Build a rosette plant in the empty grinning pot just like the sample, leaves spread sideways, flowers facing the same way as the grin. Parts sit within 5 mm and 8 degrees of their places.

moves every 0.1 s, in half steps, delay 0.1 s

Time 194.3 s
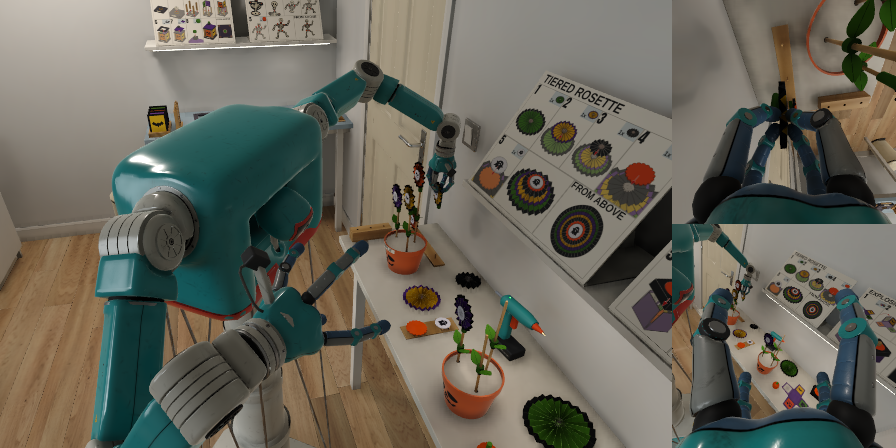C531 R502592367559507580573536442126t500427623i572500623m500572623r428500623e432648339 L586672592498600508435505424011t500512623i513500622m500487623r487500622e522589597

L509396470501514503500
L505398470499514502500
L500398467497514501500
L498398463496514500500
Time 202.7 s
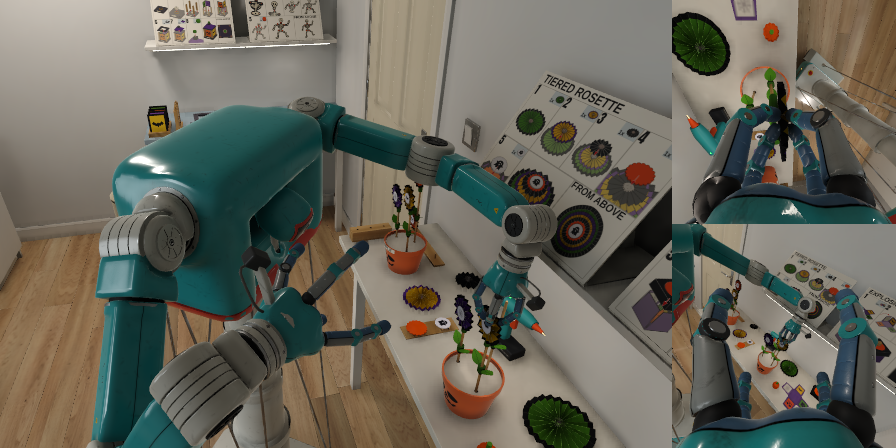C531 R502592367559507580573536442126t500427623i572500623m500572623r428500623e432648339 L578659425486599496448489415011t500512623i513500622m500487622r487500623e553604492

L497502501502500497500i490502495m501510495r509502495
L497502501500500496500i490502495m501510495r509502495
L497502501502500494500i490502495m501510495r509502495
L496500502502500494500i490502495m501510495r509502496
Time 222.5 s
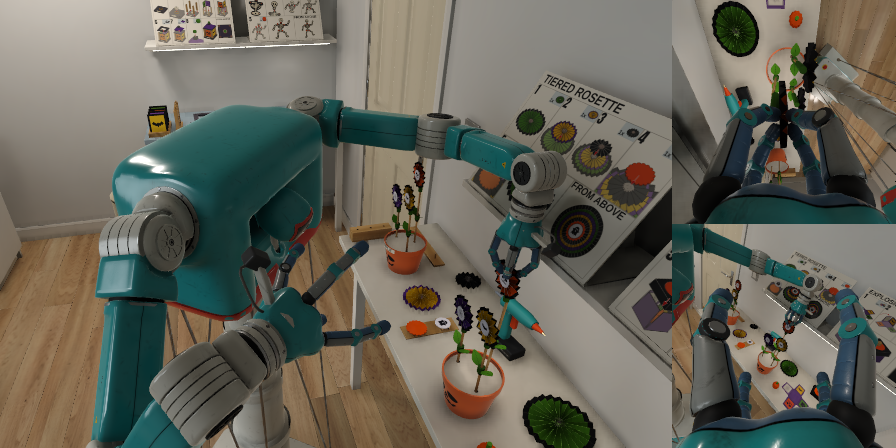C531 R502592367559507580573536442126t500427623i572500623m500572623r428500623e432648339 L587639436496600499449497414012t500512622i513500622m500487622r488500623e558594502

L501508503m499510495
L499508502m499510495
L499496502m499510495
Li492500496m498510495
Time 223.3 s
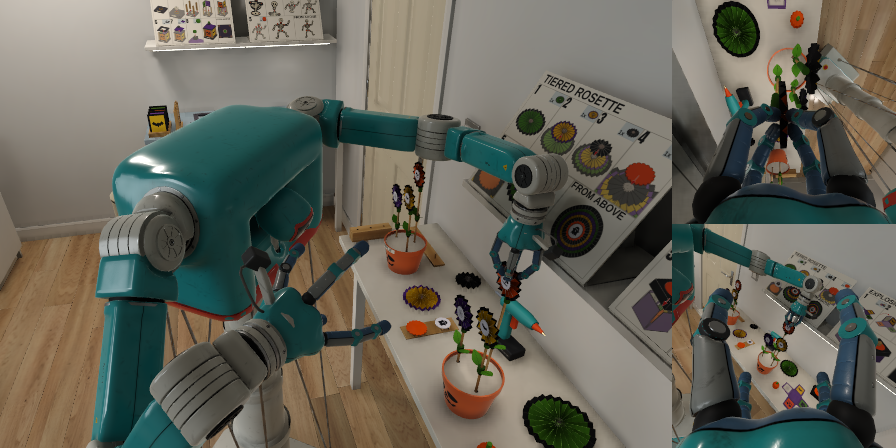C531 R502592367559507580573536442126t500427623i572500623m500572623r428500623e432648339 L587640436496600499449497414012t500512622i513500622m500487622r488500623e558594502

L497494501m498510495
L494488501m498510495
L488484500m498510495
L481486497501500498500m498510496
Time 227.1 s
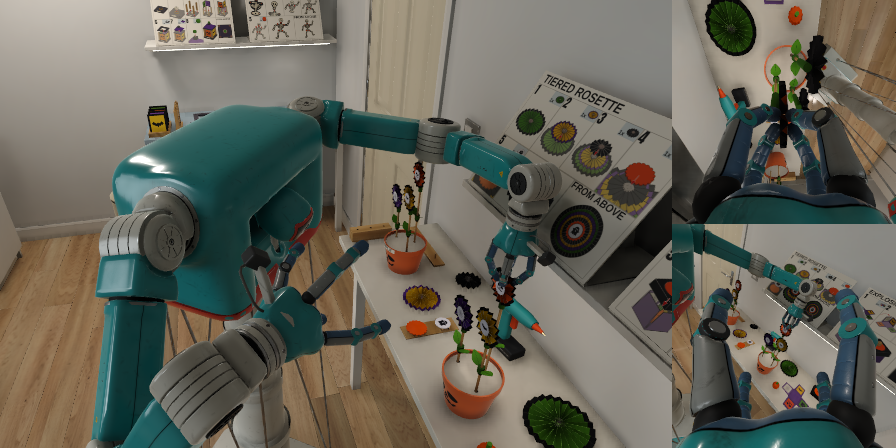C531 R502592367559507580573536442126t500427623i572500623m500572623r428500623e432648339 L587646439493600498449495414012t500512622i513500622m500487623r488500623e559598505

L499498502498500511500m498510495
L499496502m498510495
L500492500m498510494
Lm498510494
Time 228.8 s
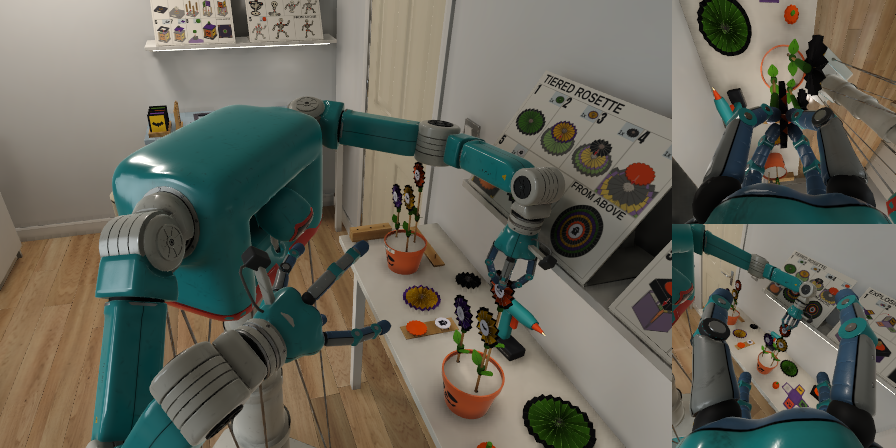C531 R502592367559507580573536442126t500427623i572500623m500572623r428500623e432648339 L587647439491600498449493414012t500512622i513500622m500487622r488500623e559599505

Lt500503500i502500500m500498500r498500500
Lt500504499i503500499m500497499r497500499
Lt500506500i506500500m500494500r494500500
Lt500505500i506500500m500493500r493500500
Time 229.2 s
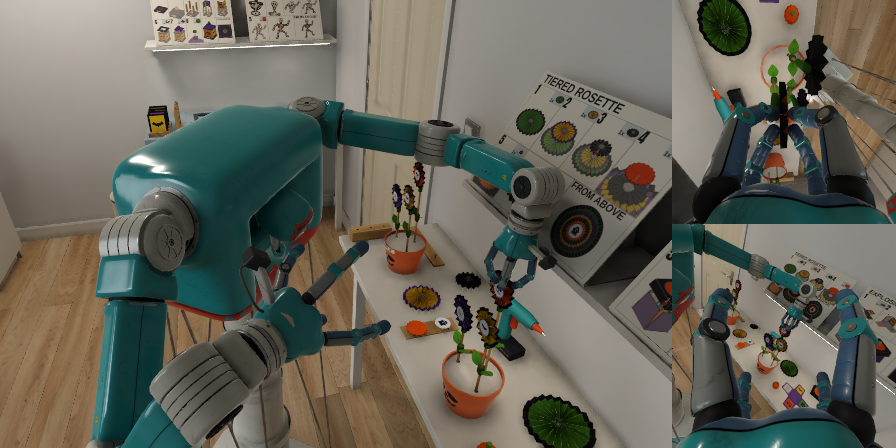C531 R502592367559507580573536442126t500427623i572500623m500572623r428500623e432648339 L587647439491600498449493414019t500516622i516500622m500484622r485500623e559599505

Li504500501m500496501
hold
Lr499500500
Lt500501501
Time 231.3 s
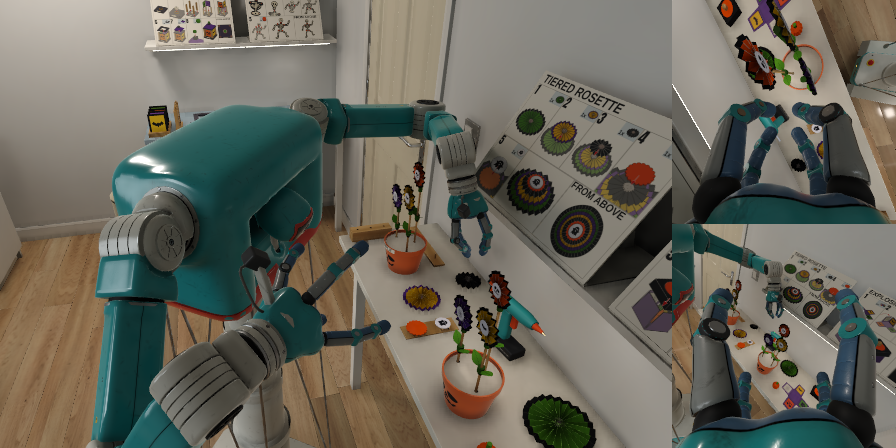C531 R502592367559507580573536442126t500427623i572500623m500572623r428500623e432648339 L575643461526590465412508454029t500521623i521500623m500479623r479500623e559601551

L487540539495528475500
L492548535496528476500
L496556533498528477500
L501562529500530478500
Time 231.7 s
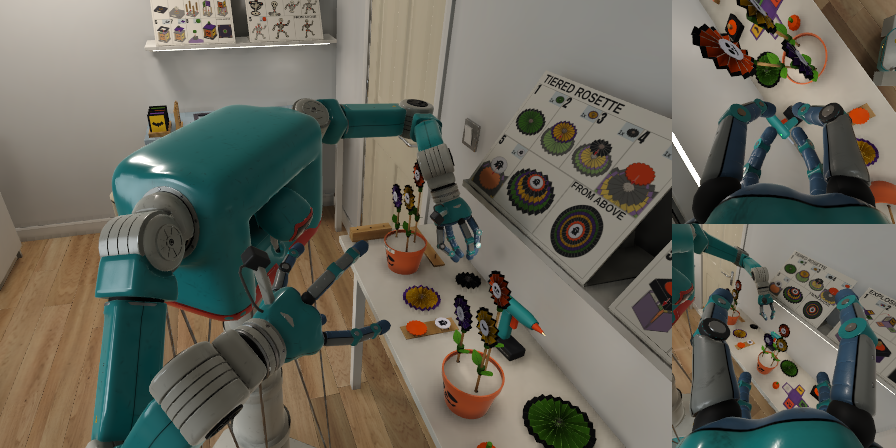C531 R502592367559507580573536442126t500427623i572500623m500572623r428500623e432648339 L573653468534583456407523473029t500521623i521500623m500479623r479500623e553606564

L505566525501530479500
L510570518500532481500
L512574510499532483500
L516572505500534486500
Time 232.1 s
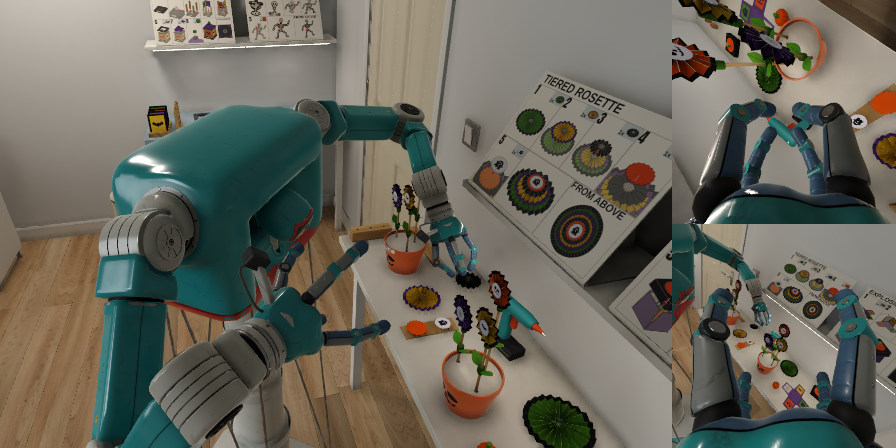C531 R502592367559507580573536442126t500427623i572500623m500572623r428500623e432648339 L575669472534578448407536495029t500521623i521500623m500479623r479500623e549613570

L514570500499534487500
L515566495496534488500
L514566490495534490500
L513560487494534491500
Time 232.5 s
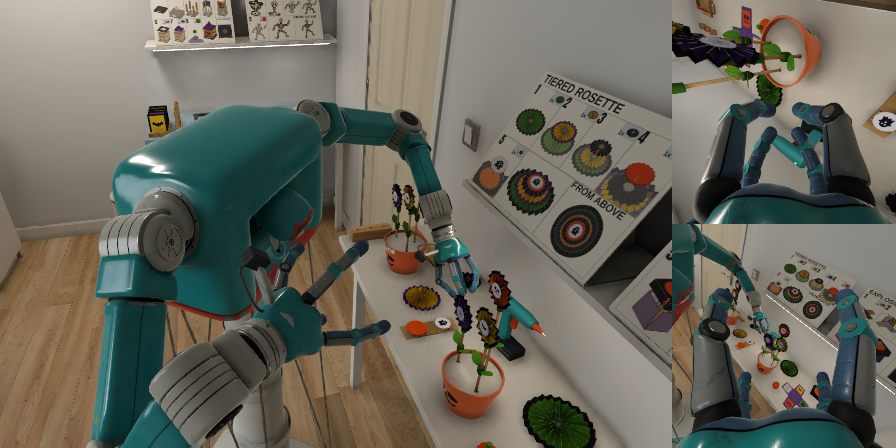C531 R502592367559507580573536442126t500427623i572500623m500572623r428500623e432648339 L578684470526574438412544517029t500521623i521500623m500479623r479500623e548617569

L511552483494532491500
L509540482494524494500
L506530483496516495500
L505516489
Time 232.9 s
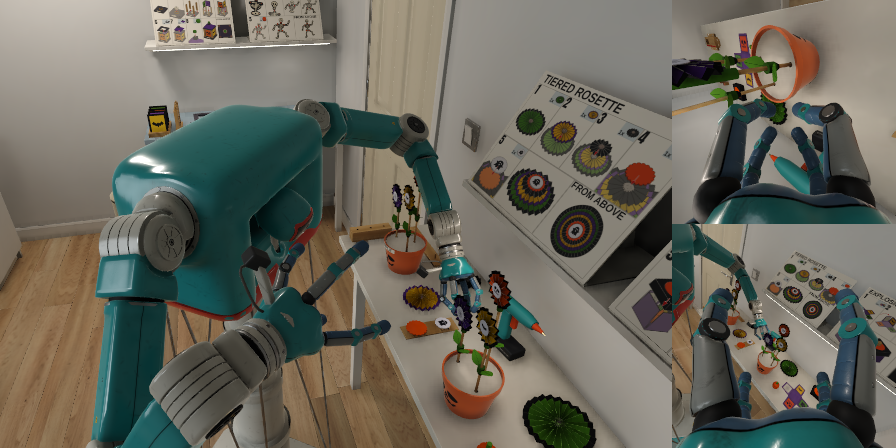C531 R502592367560507580573536442126t500427623i572500623m500572623r428500623e432648339 L580694466517571431419550531029t500521623i521500623m500479623r479500623e552617562

hold
hold
L497496501
hold
hold
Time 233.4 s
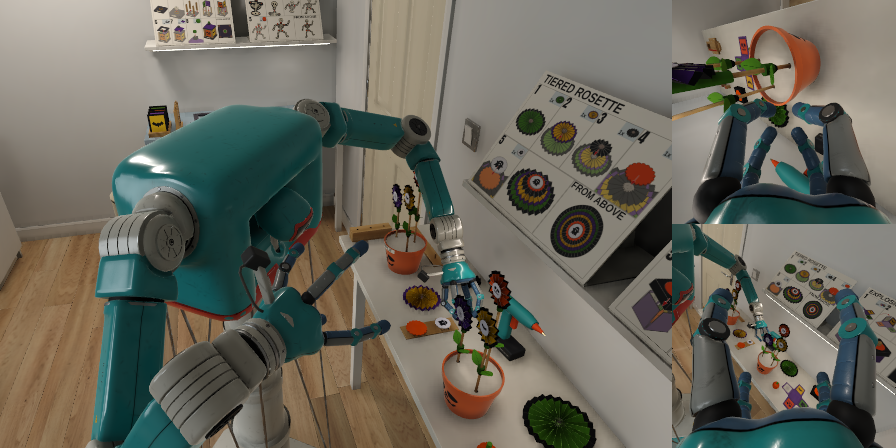C531 R502592367559507580573536442126t500427623i572500623m500572623r428500623e432648339 L580694466517570431419550531029t500521623i521500623m500479623r479500623e553617561

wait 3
L502506494
L501514487
L502516482
L504516483
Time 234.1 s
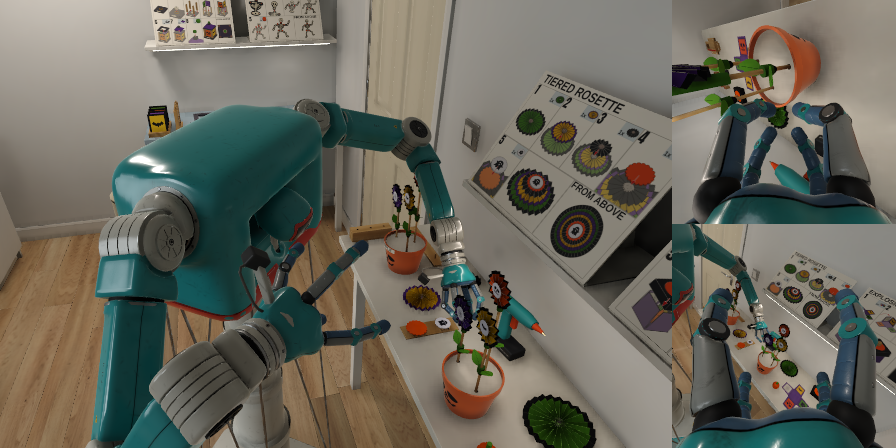C531 R502592367559507580573536442126t500427623i572500623m500572623r428500623e432648339 L581697464517571431419550531029t500521623i521500623m500479623r479500623e553620558

L503516485
L503516485
L500512488
L498506492
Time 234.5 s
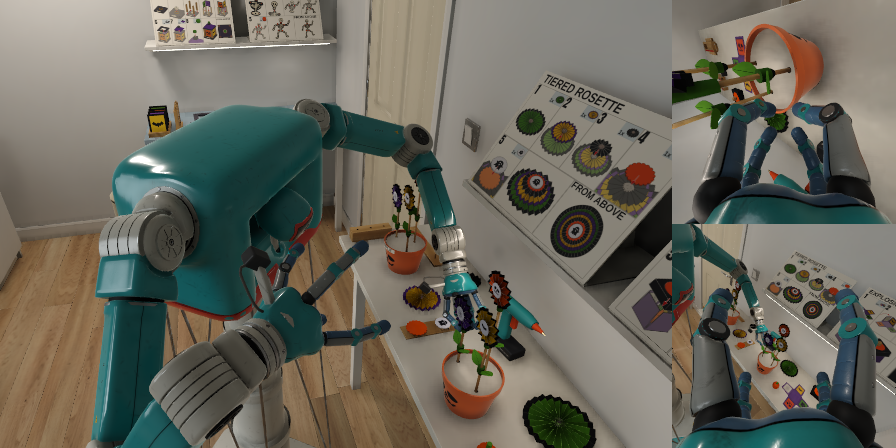C531 R502592367559507580573536442126t500427623i572500623m500572623r428500623e432648339 L582701461517571431419550531029t500521623i521500623m500479623r479500623e554623554

L496502495
L494500498
L494498498
L494496498
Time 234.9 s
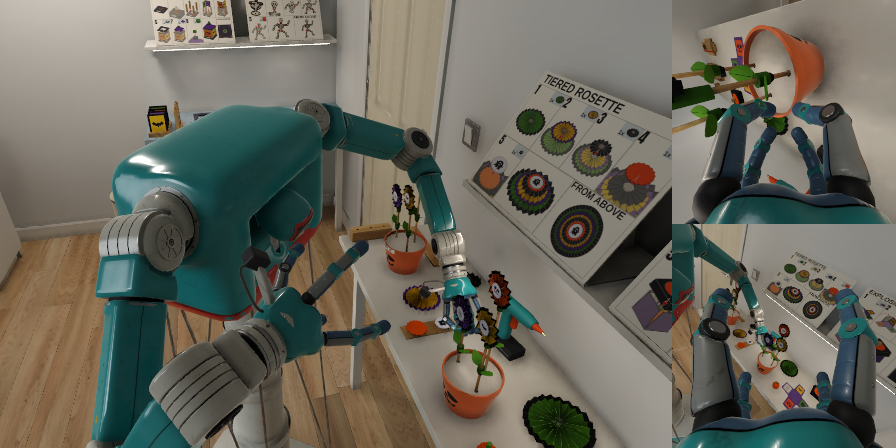C531 R502592367559507580573536442126t500427623i572500623m500572623r428500623e432648339 L581702460517570431419550531029t500521623i521500623m500479623r479500623e553624554

L494496498
L494496501
hold
hold
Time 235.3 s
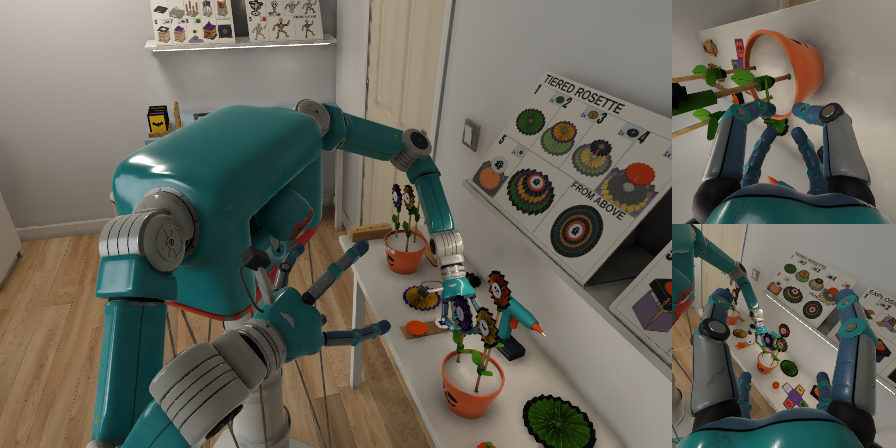C531 R502592367559507580573536442126t500427623i572500623m500572623r428500623e432648339 L580701459517571431419550531029t500521623i521500623m500479623r479500623e553625555

L503498502
L508498503
L507492507
L504486512
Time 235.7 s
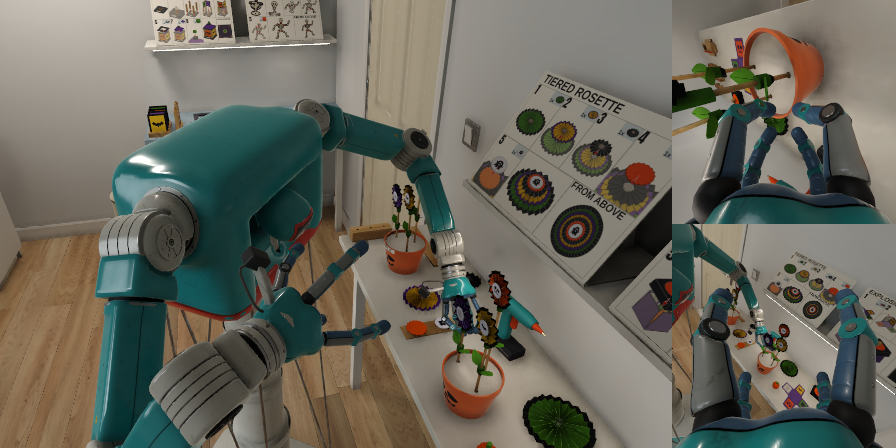C531 R502592367559507580573536442126t500427623i572500623m500572623r428500623e432648339 L581701460517570431419550531029t500521623i521500623m500479623r479500623e553623555

L498480518
L494478520499500502500
L494478520
L494480517
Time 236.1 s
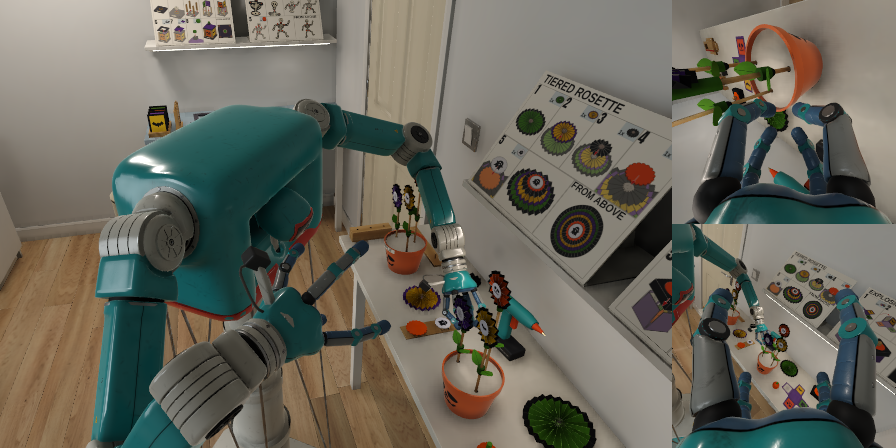C531 R502592367559507580573536442126t500427623i572500623m500572623r428500623e432648339 L581698463517570431419550531029t500521623i521500623m500479623r479500623e553620557

L495486511
hold
hold
hold
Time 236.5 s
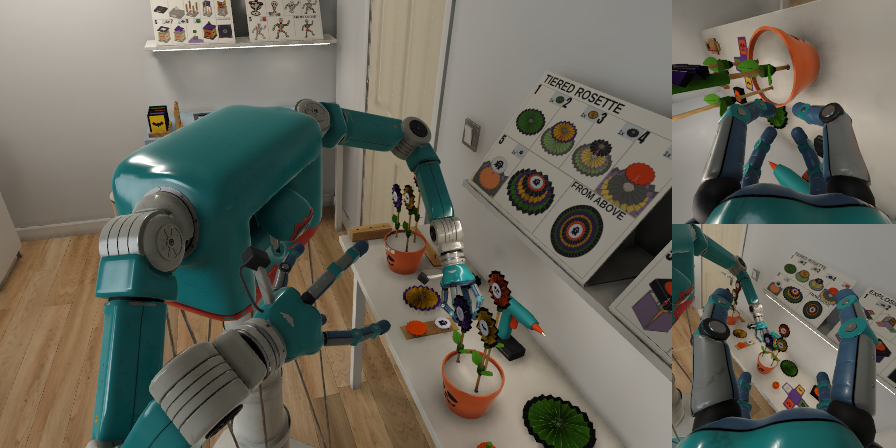C531 R502592367559507580573536442126t500427623i572500623m500572623r428500623e432648339 L580696465516570431419549531029t500521623i521500623m500479623r479500623e553618560

hold
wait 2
L494482513t500508500i508500500m500492500r492500500
L489466528t500516500i517500500m500483500r484500500
L477452543496504500500t500523500i524500500m500476500r477500500
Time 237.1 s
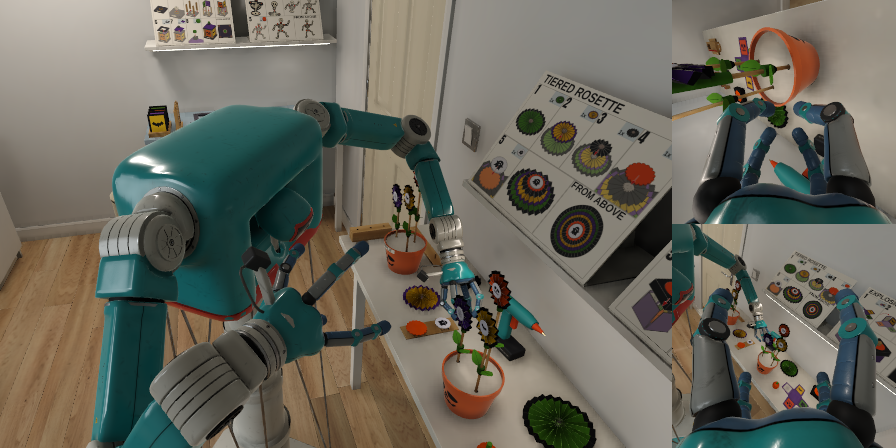C531 R502592367559507580573536442126t500427623i572500623m500572623r428500623e432648339 L580693468516570431419549531043t500529624i527500623m500473623r472500623e552616563

L462446545489508498500r481500500
L443446537481514497500
L427456529474518495500
L417464523469516492500r498500500
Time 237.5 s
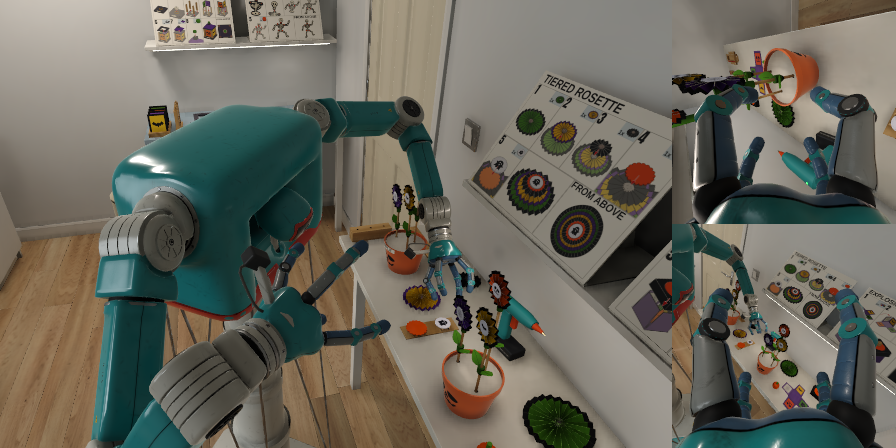C531 R502592367559507580573536442126t500427623i572500623m500572623r428500623e432648339 L569682476511561421423555532077t500546624i545500623m500455623r454500623e547605574

L410474518469512492500
L420486513474504493500
L435494508481498493500
L442500508485496493500
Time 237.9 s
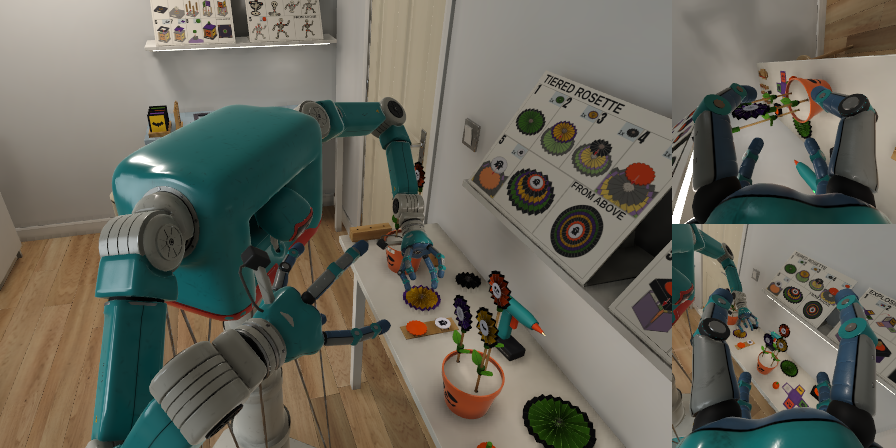C531 R502592367559507580573536442126t500427623i572500623m500572623r428500623e432648339 L554678479510545412427564524078t500546624i546500623m500454623r454500623e538612584

L447500509489496495500
L452502505492492497500
L462504504498488499500
L469506508501486498500
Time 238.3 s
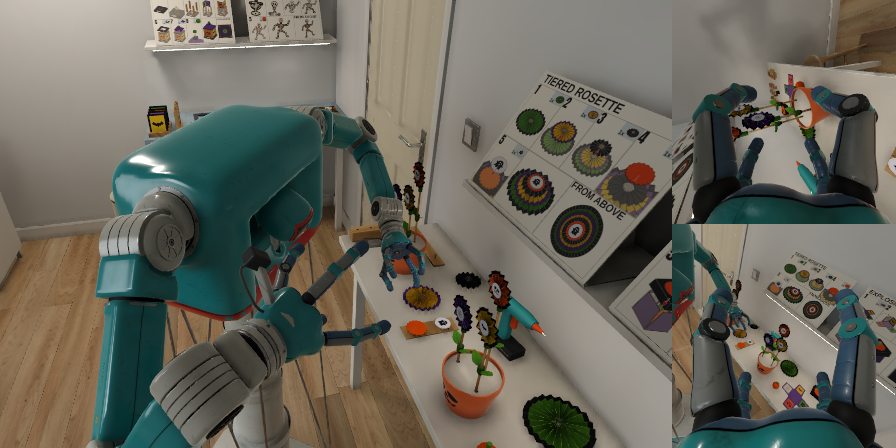C531 R502592367559507580573536442126t500427623i572500623m500572623r428500623e432648339 L543679480517539410428568516078t500546624i546500623m500454623r454500623e513634594

L469506508501484498500
L470506502507482500500
L472504496516480505500
L479502491522478510500
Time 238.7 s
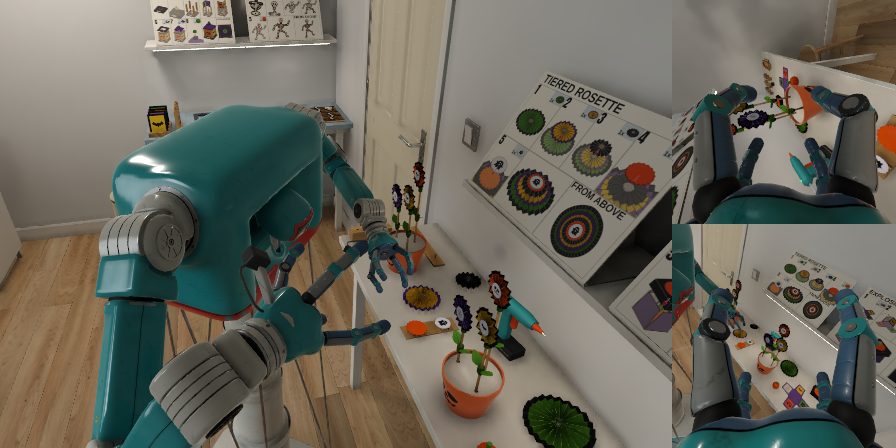C531 R502592367559507580573536442126t500427623i572500623m500572623r428500623e432648339 L537680481528544415426567511078t500546624i546500623m500454623r454500623e490649591

L488498485527482513500
L496492481528488516500
L498486477527494517500
L498484477524496515500e514554423
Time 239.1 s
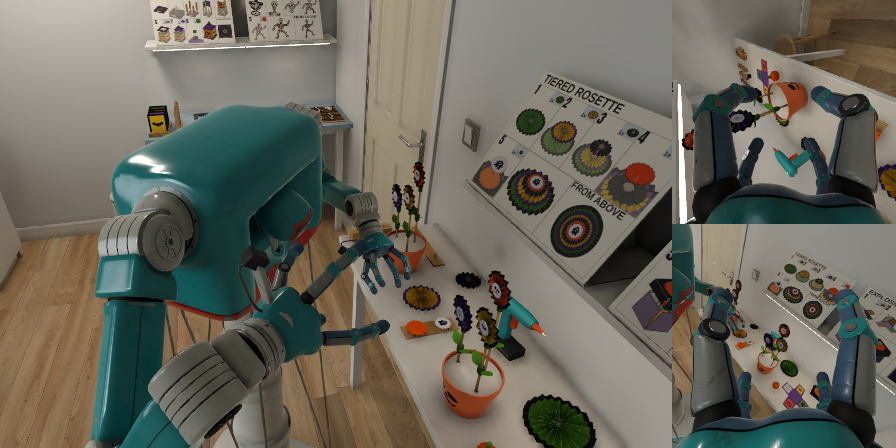C531 R502592367559507580573536442126t500427623i572500623m500572623r428500623e432648339 L535679477530563428418556515078t500546624i546500623m500454623r454500623e488661579

L492484483517498511500e447574386
L485488493509502508500e420566384
Le451532433
hold
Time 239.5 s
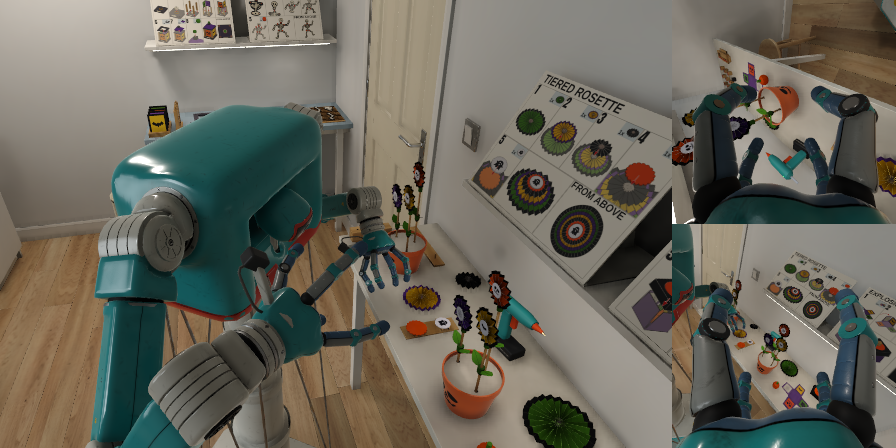C531 R501592367559507580573536442126t500427623i572500623m500572623r428500623e432648339 L533677475526570434415550519078t500546624i546500623m500454623r454500623e477673559

L502500501502500501500
hold
hold
hold
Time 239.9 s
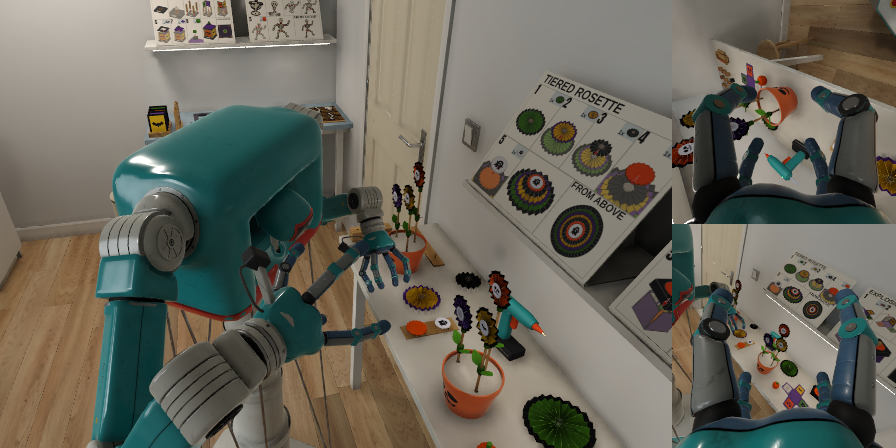C531 R502592367559507580573536442126t500427623i572500623m500572623r428500623e432648339 L533678475526571434415549520078t500546624i546500623m500454623r454500623e478673559

hold
hold
hold
hold
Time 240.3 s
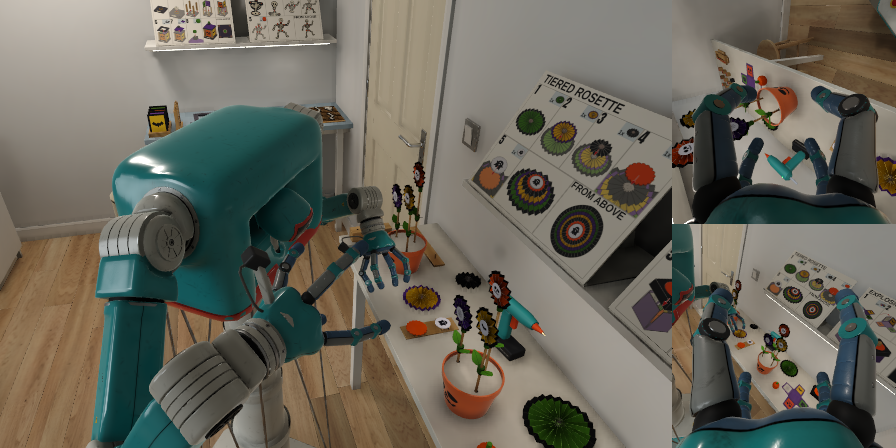C531 R502592367559507580573536442126t500427623i572500623m500572623r428500623e432648339 L534678475526571434415549520078t500546624i546500623m500454623r454500623e478673559

hold
hold
hold
hold
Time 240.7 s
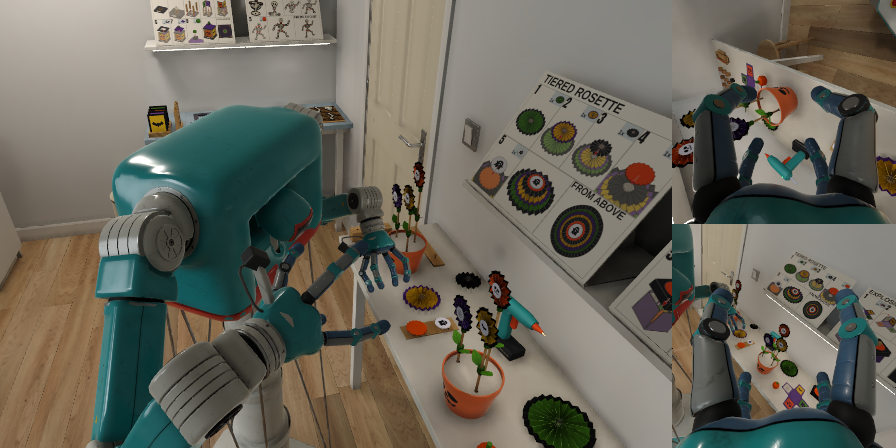C531 R502592367559507580573536442126t500427623i572500623m500572623r428500623e432648339 L534678475526571434415549520078t500546624i546500623m500454623r454500623e478673559

hold
hold
hold
hold
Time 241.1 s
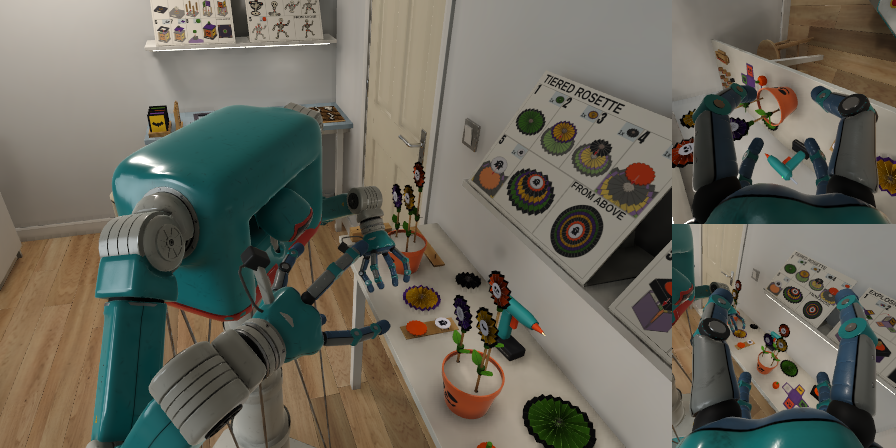C531 R502592367559507580573536442126t500427623i572500623m500572623r428500623e432648339 L534678475526571434415549520078t500546624i546500623m500454623r454500623e478673559

hold
hold
hold
hold
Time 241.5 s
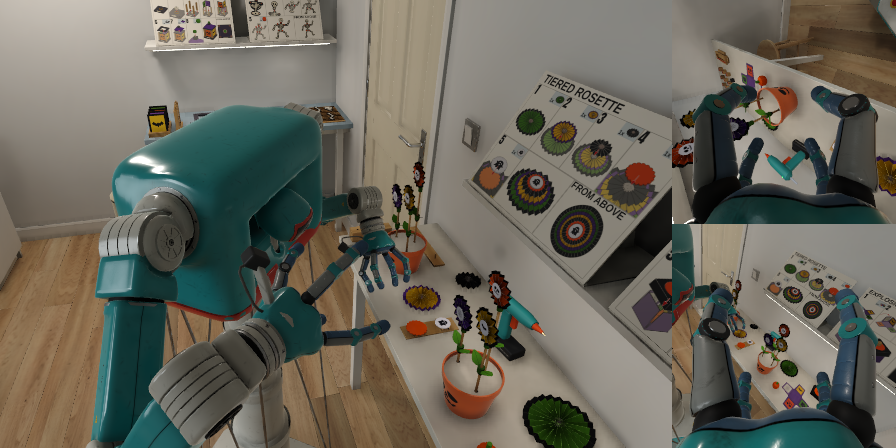C531 R502592367559507580573536442126t500427623i572500623m500572623r428500623e432648339 L534678475526571434415549520078t500546624i546500623m500454623r454500623e478673559

done
